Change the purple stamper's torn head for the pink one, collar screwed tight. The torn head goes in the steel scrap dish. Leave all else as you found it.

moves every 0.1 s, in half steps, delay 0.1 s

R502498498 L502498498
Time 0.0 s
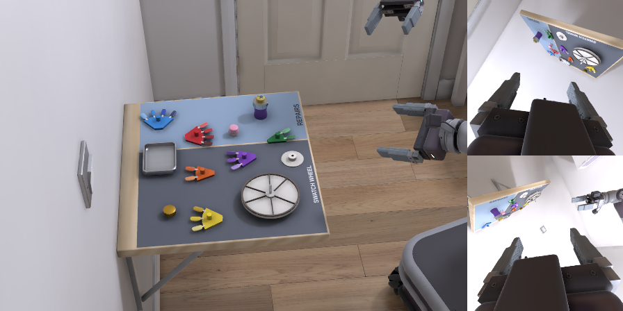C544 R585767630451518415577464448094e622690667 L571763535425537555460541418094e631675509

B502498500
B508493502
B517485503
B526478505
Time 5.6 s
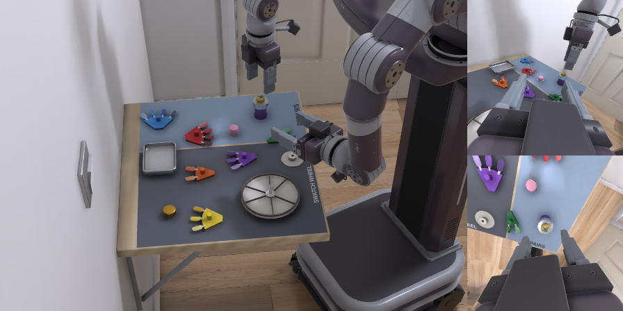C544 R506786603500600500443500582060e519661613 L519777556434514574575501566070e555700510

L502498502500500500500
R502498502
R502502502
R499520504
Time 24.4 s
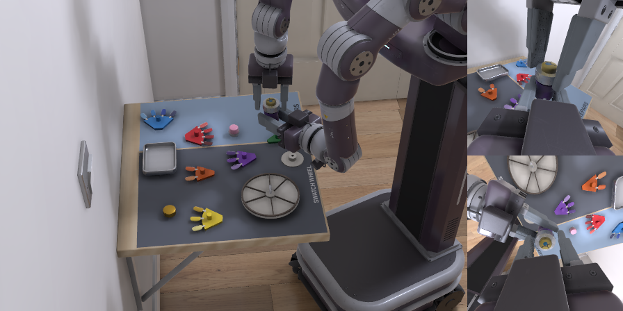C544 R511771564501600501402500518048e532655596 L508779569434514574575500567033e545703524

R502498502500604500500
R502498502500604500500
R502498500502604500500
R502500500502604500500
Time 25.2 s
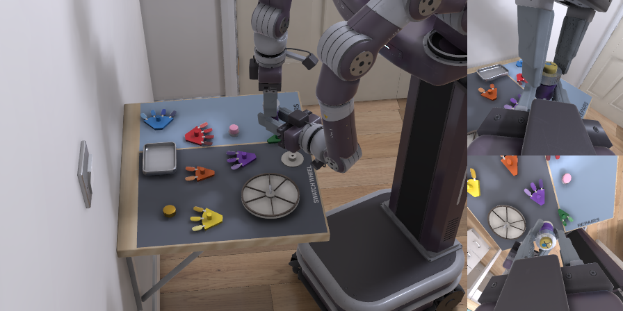C544 R511771564501600501512499599048e532655596 L508779569434514574575500567033e545703524

hold
hold
R500498500500500500460
R502498500500500500460
R502498500500500502462
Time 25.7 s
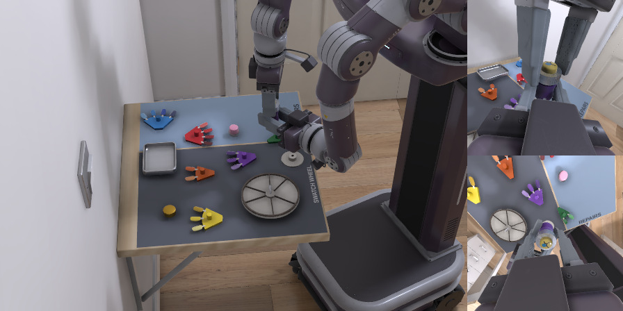C544 R511771564501600501516499599037e532655596 L508779569434514574575500567033e545703524

hold
R500498500498476500500
R500498500498434500500
R500498500498406500500
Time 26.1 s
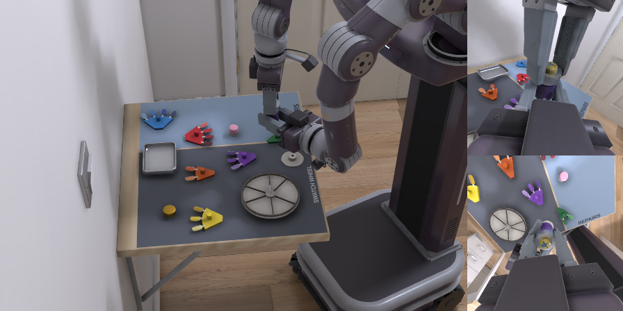C544 R511771564501600501509499600036e532655596 L508779569434514574575500567033e545703524

R500498500498396500500
R500498500498396500500
R500498500498396500500
R502498502498396500500
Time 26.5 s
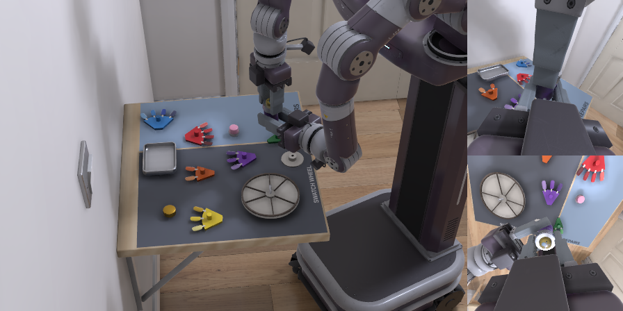C544 R511771564501600501440500580036e532655596 L508779569434514574575500567033e545702524

R502498502498396500500
R500498502498396500500
R500498500498396500500
R500498500498396502500
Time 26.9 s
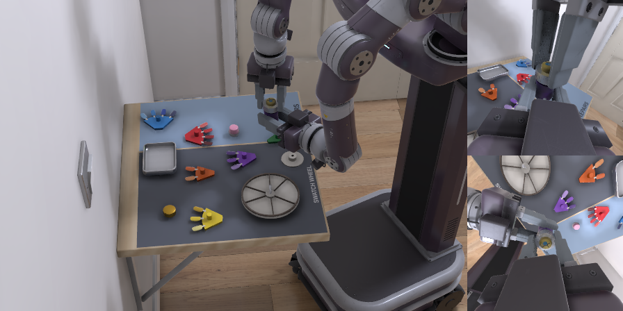C544 R511771564501600501401501514036e532655596 L508779569434514574575500567033e545702524

R500498500498396502500
R500498502498396502500
R500498502496396501500
R500498500496396499500
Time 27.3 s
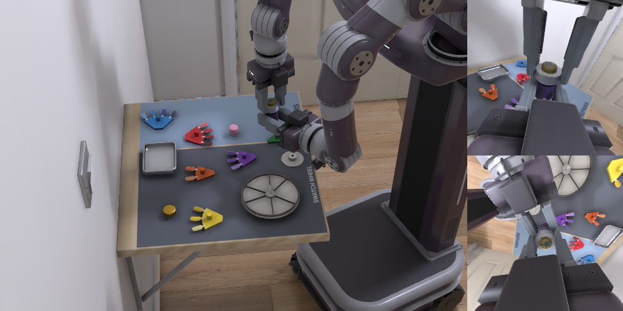C544 R511771564501600502420502440036e532655596 L508779569434514574575501567033e545702524

R500498500498396502500
R498498500498396502500
R500498500496394501500
R500498500496396499500
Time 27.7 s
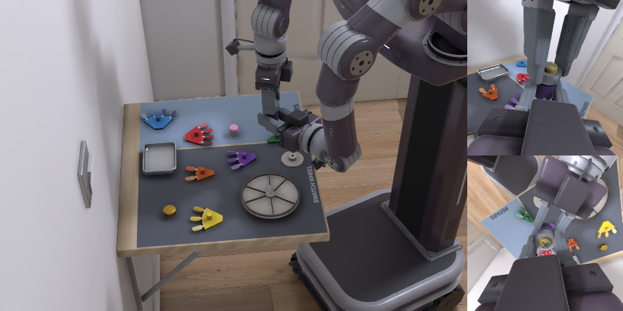C544 R511771564501600502486502401036e532655596 L508779569434514574575500567033e545702524

R500498500498396500500
R500496500498420500500
R500492500498462502500
R500492500498490502500
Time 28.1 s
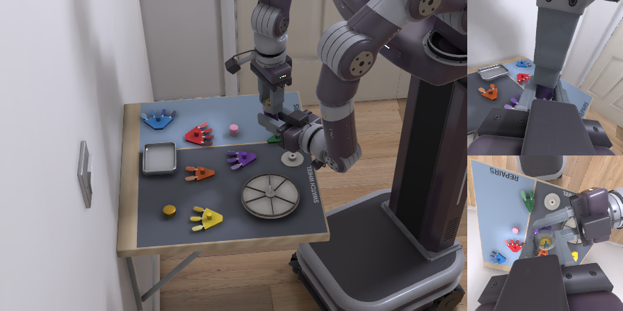C544 R511771564501600501555501416036e532655596 L508779569434514574575500567033e545703524

R500494500
hold
hold
R500478500
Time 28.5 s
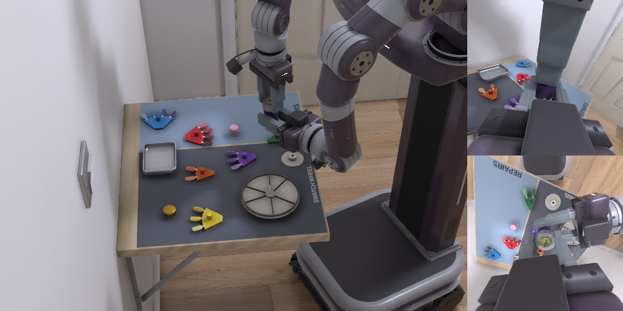C544 R511770564501600501559500419036e532654596 L508779569434514574575500567033e545703524

R500460502500504500500
R501458513500514500500
R499468524500528500500
R496482544502550500500
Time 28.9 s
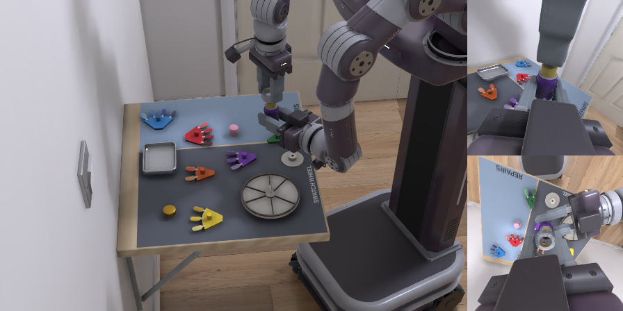C544 R511763566500600500553500415036e534650599 L508779569434514574575500566033e545703524

R495494560502570500500
R494506564502582500500
R496514563502586500500
R495520558502588500500
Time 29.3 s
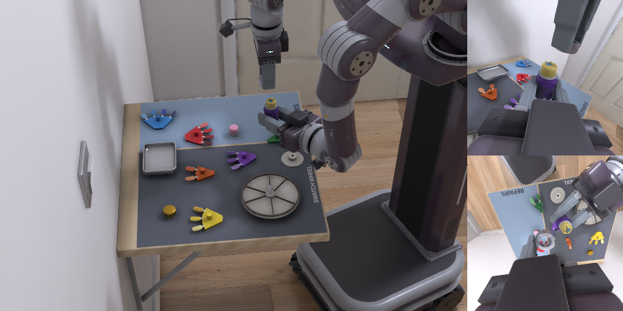C544 R509763578501600500502500400036e533646606 L508779569434514574575500566033e545703524

R496522552502588500500
R497526549502588500500
R498530547502588502500
R497534542502588502500
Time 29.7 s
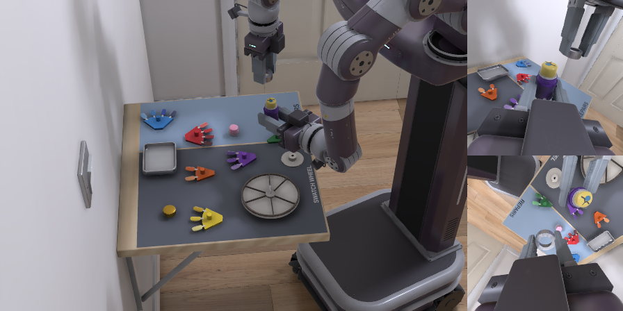C544 R508768589501600501440501420036e530647609 L508779569434514574575500567033e545703524

R497536540500588500500
R498538536500588502500
R499542533502588502500
R500548529502588500500
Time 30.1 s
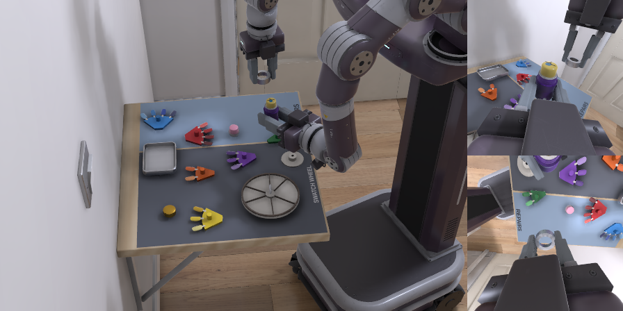C544 R507777597501600500403501475036e525652611 L508779569434514574575500567033e545703524

R498550526500588500500
R497554524500588502500
R500560520502588502500
R501570515502588502500
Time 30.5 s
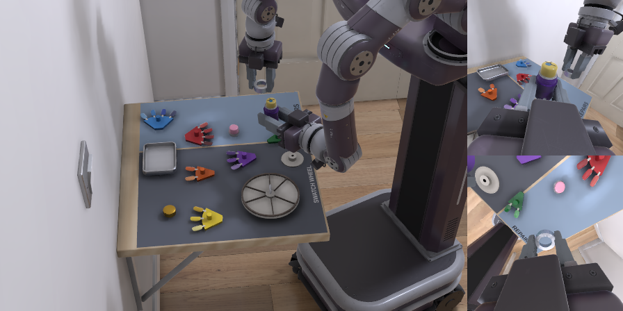C544 R506789602501600501408501540036e518661610 L508779569434514574575500567033e545703524

R501576513500584502500
R500574508500560502500
R503566505500536502500
R504548501500516502500
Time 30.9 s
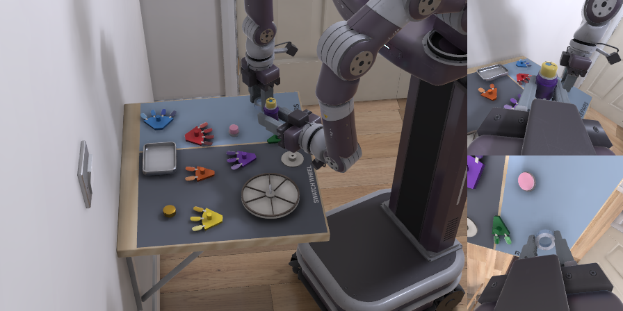C544 R506805604501600501441500581036e512676608 L508779569434514574575500567033e545703524

R502530500
R502512500e536520524
R502502500
R502498500500500500500
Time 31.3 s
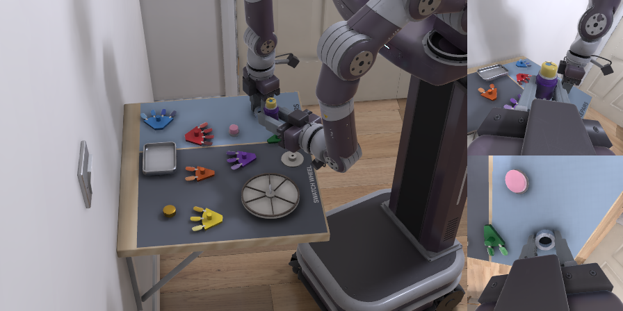C544 R506811604500600501445500583036e511684607 L508779569434514574575500567033e545703524

Re536506524
hold
hold
R502500500500500500510
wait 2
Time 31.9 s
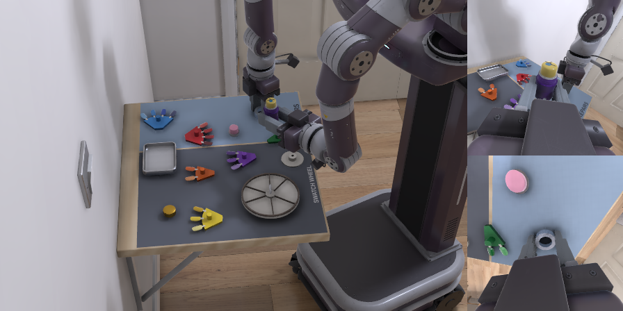C544 R507811604501600501445500583046e511684607 L508779569434514574575500567033e545703524

hold
R502494502
R502478502
R500460500
R500446498498500502500
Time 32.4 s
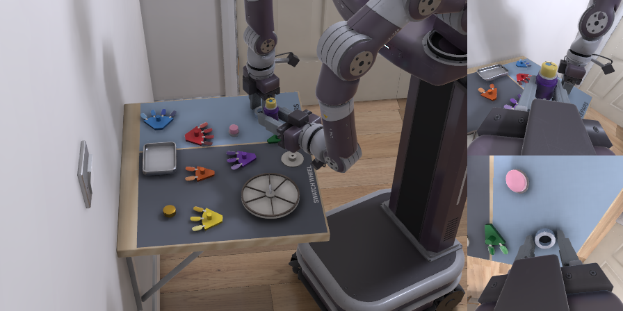C544 R506809604501600501445500583046e511682608 L508779569434514574575500566033e545703524

R501436496497498505500
R501420488494496509500
R501404476491492514500
R502398462488488518500
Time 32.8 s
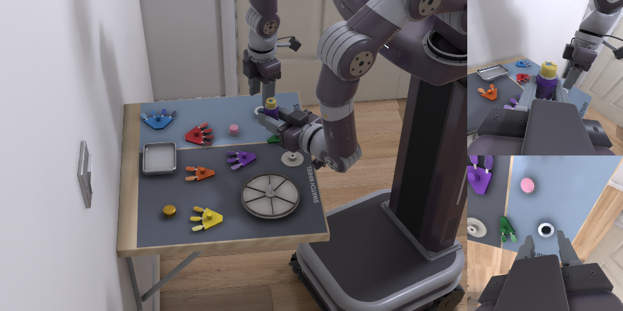C544 R506795603496600498443500582046e516669610 L508779569434514574575500566033e545703524

R506400448486484517500
R507410434484478517500
R510418420483476519500
R513430407482474516500
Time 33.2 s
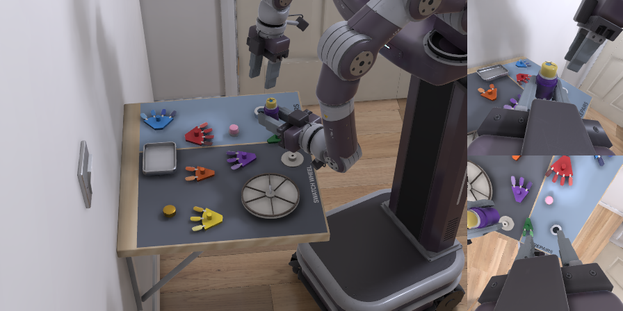C544 R507774592484598486434500575046e530651613 L508779569434514574575500566033e545703524

R516442399482474515500
R516458401485476513500
R518478410488478510500
R514504438490484506500
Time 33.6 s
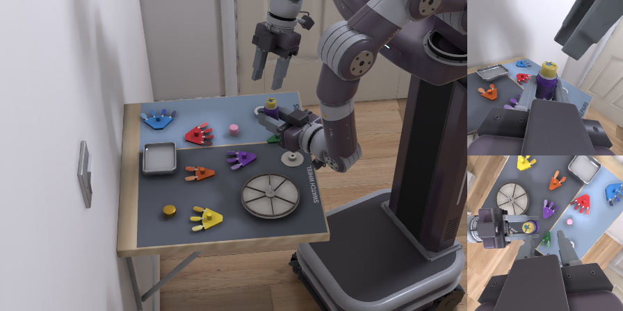C544 R509762573477593471422499562046e540645612 L508779569434514574575500567033e545703524

R509526467493492503500
R507532487
R505526497
R504514501
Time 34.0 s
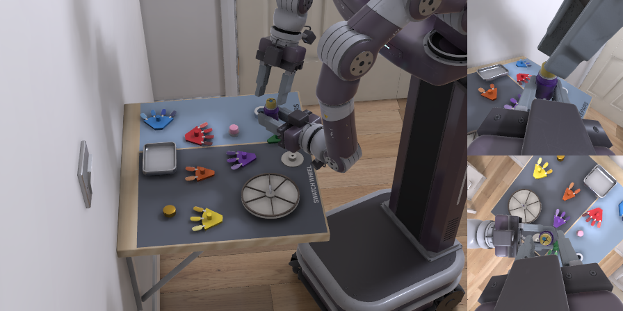C544 R511766564477591466417500556046e539649606 L508779569434514574575500567033e545703524

hold
hold
hold
R500498500500500500460
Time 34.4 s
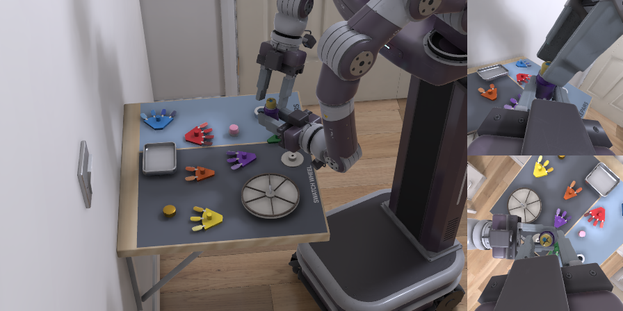C544 R511768564477591465417500556046e539651605 L508779569434514574575500567033e545703524

R500498500500500500460
R502500502500500500474
hold
R500490502
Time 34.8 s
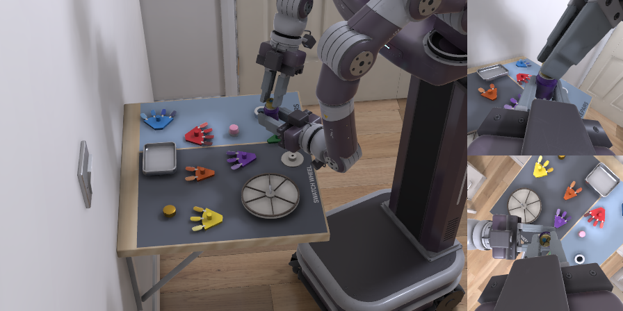C544 R511768564477591466417500556021e539651605 L508779569434514574575500567033e545703524

R496474501500502500500
R475474501500506500500
R444494502500512502500
R420518502500518500500
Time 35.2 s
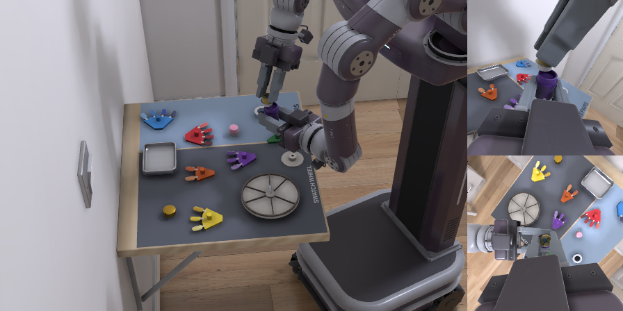C544 R507764564476591466419500559021e539649607 L508779569434514574575500567033e545703524

R401532502500522500500
R395540503500522502500
R394544505499520504500
R396548507500518502500e430556484
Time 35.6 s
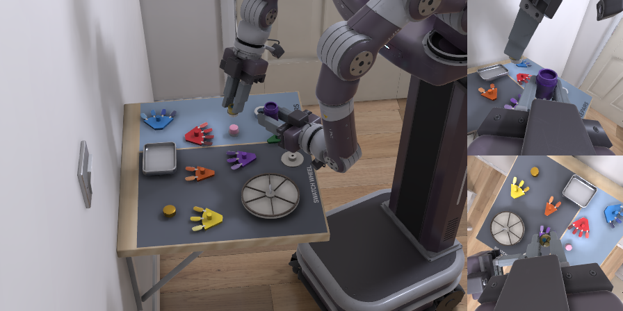C544 R486772563472591471429500570021e527657604 L508779569434514574575500567033e545703524

R400552506500518502500e434564491
R400554506498516502500
R402558507500514502500
R406558506499514504500
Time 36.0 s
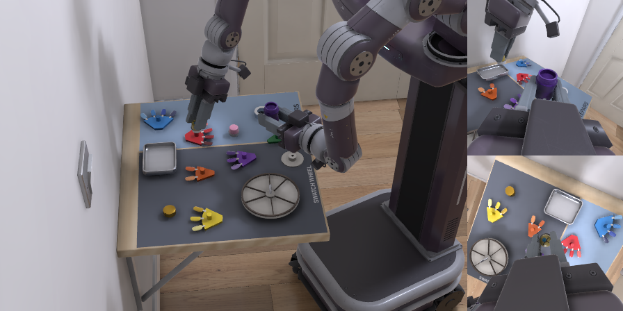C544 R464784563468591474438500578021e514671602 L508779569434514574575500567033e545703524

R412564507499512504500e444582496
R425560506500510502500
R444550504500506502500
R467530503499504504500
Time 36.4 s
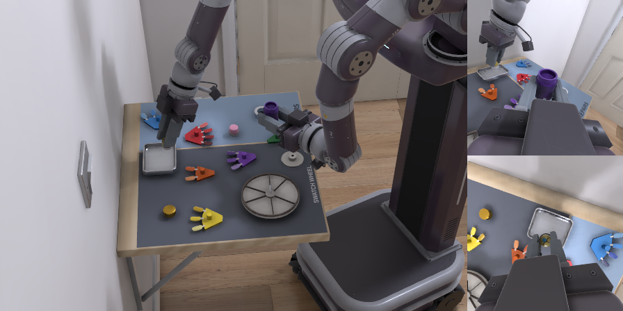C544 R447798563466591477444500583021e503688601 L508779569434514574575500567033e545702524

R489510502
hold
R502498500
hold
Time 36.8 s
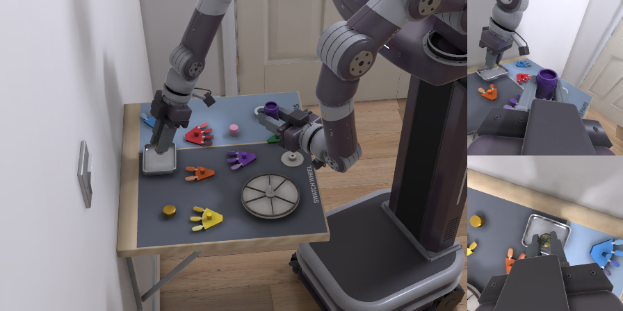C544 R444800564465591477445499584021e501694601 L508779569434514574575500567033e545703524

R500508498
R499524494
R499532494
R500528498
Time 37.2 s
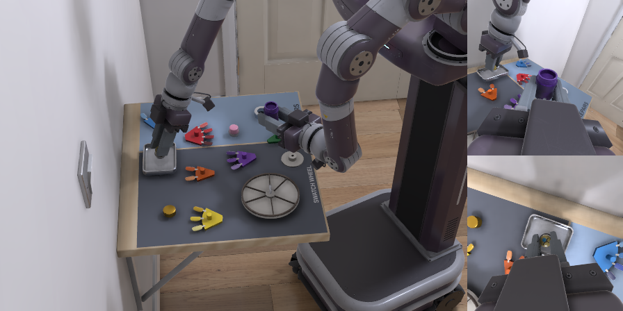C544 R444804563465591478445499584021e501697601 L508779569434514574575500567033e545703524

R502518500
hold
hold
hold
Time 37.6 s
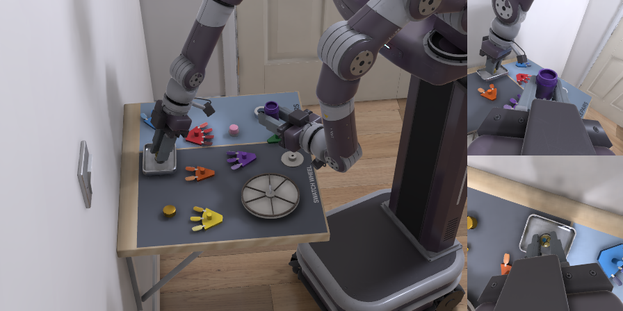C544 R443807562464590477445500584021e501701601 L508779569434514574575500567033e545703524

R502504502500500498521
hold
R500500500
hold
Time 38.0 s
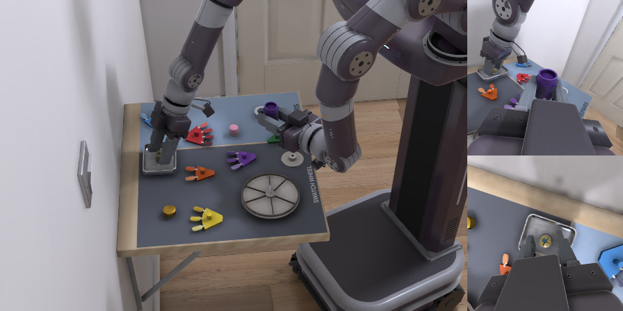C544 R443808563465591477445500584042e500702601 L508779569434514574575500567033e545703524

R504494501
R502480500
R503464503
R514458509
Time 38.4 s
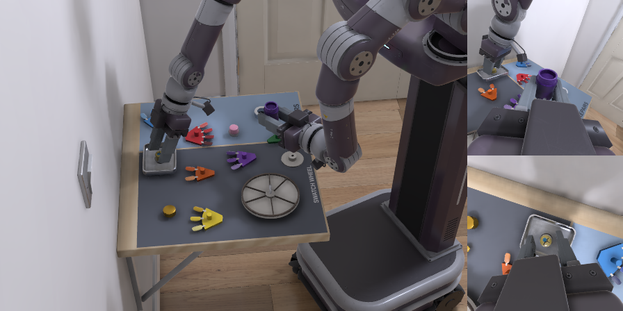C544 R443805562465591477445500584042e500700601 L508779569434514574575500567033e545703524

R531462517
R557474529502498498500
R579484542
R591492549503498497500
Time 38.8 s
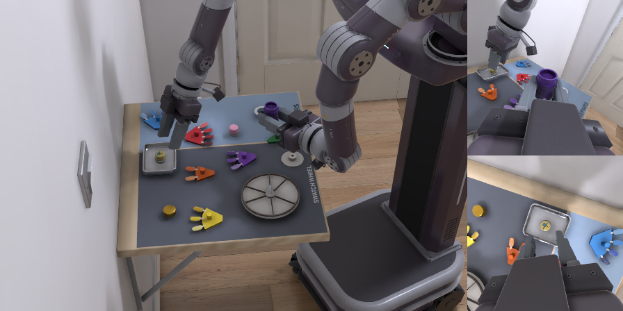C544 R452798567465591477444500583042e503689602 L508779569434514574575500566033e545703524

R597498551503498497500
R599502551502498498500
R595504550503498497500
R579504540503496497500
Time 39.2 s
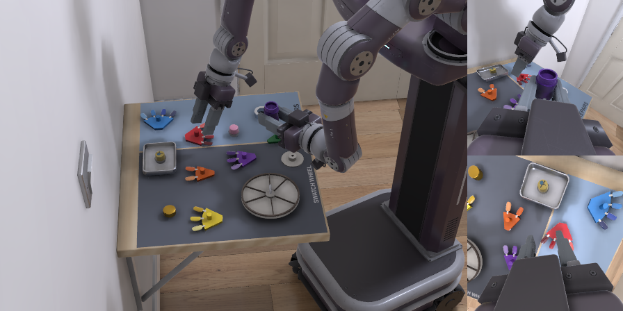C544 R472798578467592477443500582042e511681606 L508779569434514574575500566033e545703524

R561504530
R551504528500498498500
R547502527
R547502527500498498500
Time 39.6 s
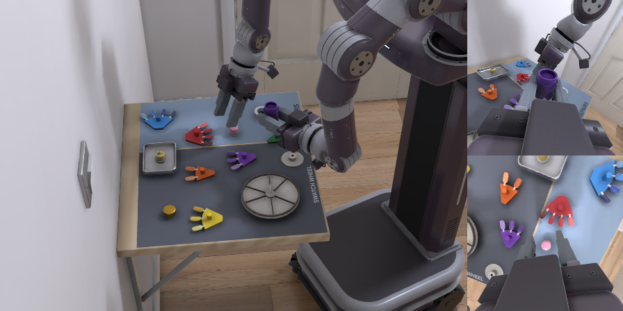C544 R485799585468592477442500581042e515678607 L508779569434514574575500566033e545703524

R542500522
R524498512
hold
hold
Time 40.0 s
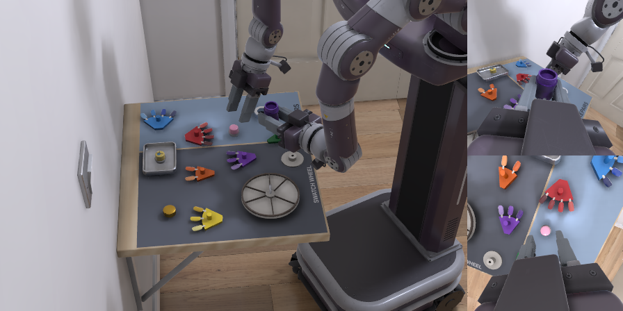C544 R491799589469592477441500581042e517677608 L508779569434514574575500567033e545703524

hold
hold
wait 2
R496514499
R493528496
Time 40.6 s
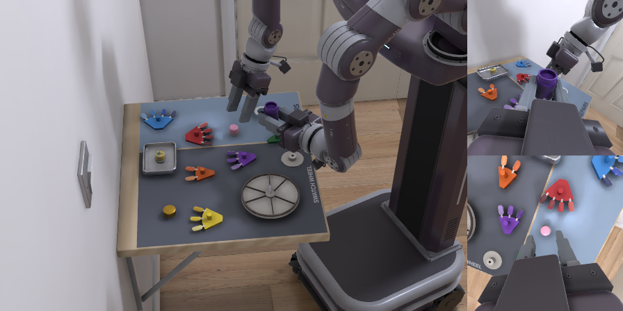C544 R491799589469592477441500581042e517677608 L508779569434514574575500567033e545703524

R491534494
R491532494
R493524494
R495516497
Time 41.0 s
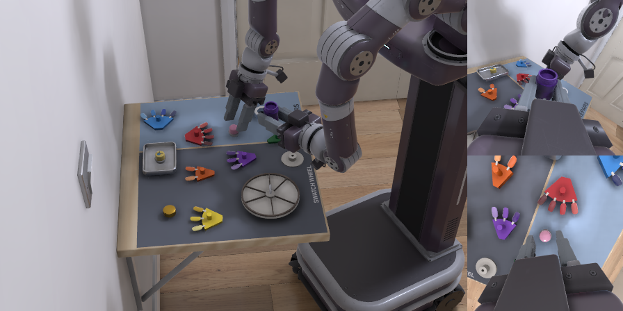C544 R489806587469593478441500581042e515684607 L508779569434514574575500567033e545703524

R498508500
hold
hold
R502498500500500500460
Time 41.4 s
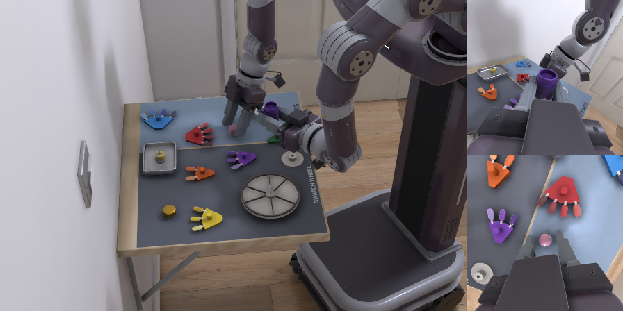C544 R488808587469592477441500581042e514686606 L508779569434514574575500567033e545703524

R502498500500500500460
R502498500500500500472
hold
R502496500
R502482500
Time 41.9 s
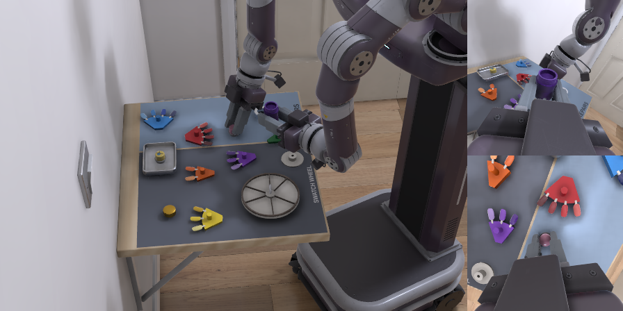C544 R488808587469593478441500581021e514686606 L508779569434514574575500567033e545703524

R502464500
R500446500
R502434498500498500500
R508420494500496500500
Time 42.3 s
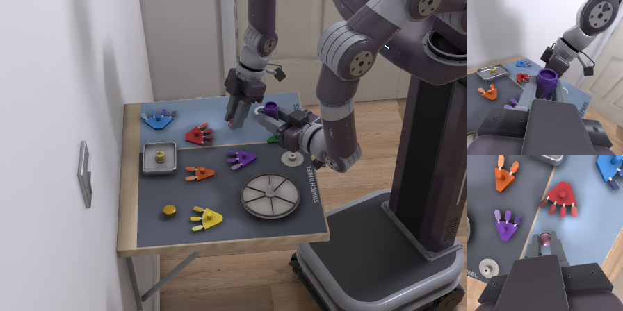C544 R488801586469592477441500581021e516680607 L508779569434514574575500566033e545703524

R514408485500494500500
R524404477502490498500
R531406470502488498500
R540412460500484498500
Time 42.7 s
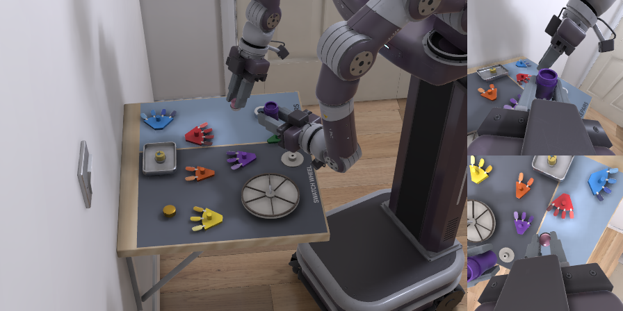C544 R491783583470592476437500578021e523662610 L508779569434514574575500566033e545703524

R548420451498480498500
R555434445500476500500
R561448440500474500500
R558468441500476498500
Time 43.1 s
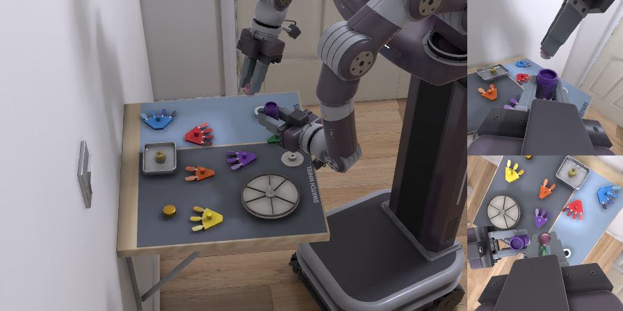C544 R500766574473592472427499568021e535649611 L508779569434514574575500566033e545703524

R550486450500480498500
R534504469498486500500
R518512484498494500500
R510508494
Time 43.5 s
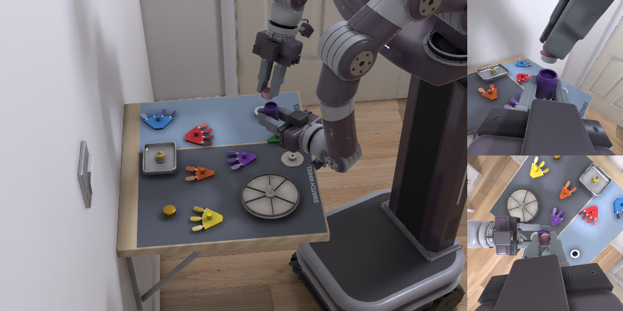C544 R510762565478593469418499557021e540647608 L508779569434514574575500567033e545703524

hold
hold
hold
R503510503
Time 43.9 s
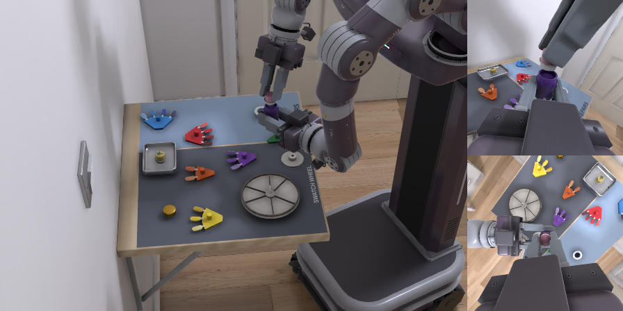C544 R511764564479593469418500557021e540648608 L508779569434514574575500567033e545703524

R505522505
R505522503
R504518501
R502510502
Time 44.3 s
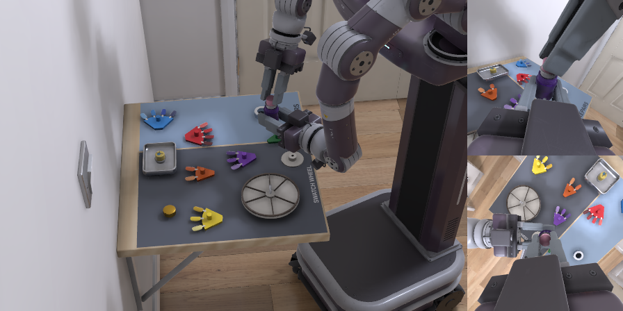C544 R511767564479593469418500557021e539650606 L508779569434514574575500567033e545703524

hold
hold
R502500502500500500530
hold
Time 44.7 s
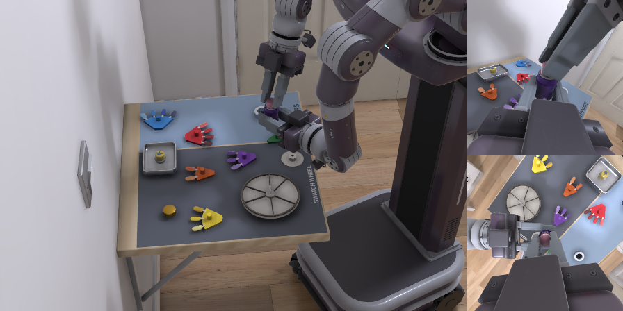C544 R511769564479593469418500557021e539651605 L508779569434514574575500567033e545703524

hold
R502498500
R502494500
R502480502
